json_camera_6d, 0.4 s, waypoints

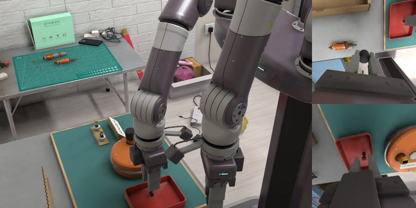R -13 190 954, 2 83 56, -40 -51 76, 26. L 117 187 777, 1 83 55, -7 -55 83, 27. Base. Camera 755, -1 -83 -56
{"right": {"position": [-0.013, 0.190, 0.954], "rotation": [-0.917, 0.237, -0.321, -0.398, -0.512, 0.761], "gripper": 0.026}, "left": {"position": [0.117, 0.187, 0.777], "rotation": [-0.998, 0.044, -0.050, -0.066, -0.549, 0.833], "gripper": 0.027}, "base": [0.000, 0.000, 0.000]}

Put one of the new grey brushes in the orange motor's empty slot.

{"right": {"position": [-0.040, 0.122, 0.956], "rotation": [-0.917, 0.238, -0.320, -0.398, -0.513, 0.760], "gripper": 0.026}, "left": {"position": [0.117, 0.186, 0.777], "rotation": [-0.998, 0.044, -0.050, -0.066, -0.549, 0.833], "gripper": 0.000}, "base": [0.000, 0.000, 0.000]}
